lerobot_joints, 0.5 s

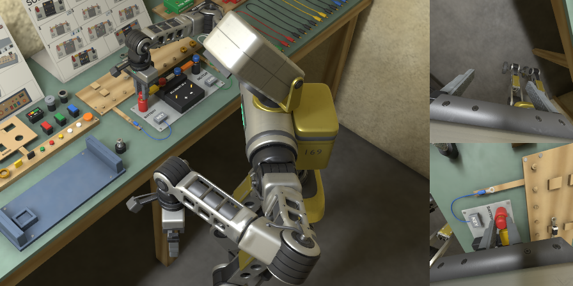R joints 53 64 -49 114 -101 102 -2, 395 -306 940, 0 1 -100, 70 -71 0, 22. L joints 1 115 23 126 -56 93 -138, 293 312 1114, 0 0 -100, 0 -100 0, 110. Torso joints 412. Base. Camera 278 1031 2279, -6 -64 -76, -100 5 4
{"right_j1.pos": 53.4, "right_j2.pos": 64.2, "right_j3.pos": -49.0, "right_j4.pos": 113.6, "right_j5.pos": -101.1, "right_j6.pos": 101.9, "right_j7.pos": -2.1, "right_grip.pos": 20, "left_j1.pos": 0.8, "left_j2.pos": 114.6, "left_j3.pos": 22.8, "left_j4.pos": 125.7, "left_j5.pos": -56.4, "left_j6.pos": 93.0, "left_j7.pos": -138.5, "left_grip.pos": 100, "t1.pos": 411.8, "forward.pos": 0.0, "left.pos": 0.0, "turn_left.pos": 0.0}

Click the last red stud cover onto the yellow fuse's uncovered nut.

{"right_j1.pos": 53.6, "right_j2.pos": 64.1, "right_j3.pos": -49.0, "right_j4.pos": 113.6, "right_j5.pos": -101.1, "right_j6.pos": 102.2, "right_j7.pos": -2.0, "right_grip.pos": 34, "left_j1.pos": 0.8, "left_j2.pos": 114.7, "left_j3.pos": 22.8, "left_j4.pos": 125.7, "left_j5.pos": -56.4, "left_j6.pos": 93.1, "left_j7.pos": -138.5, "left_grip.pos": 100, "t1.pos": 412.2, "forward.pos": -0.1, "left.pos": 0.0, "turn_left.pos": 0.0}
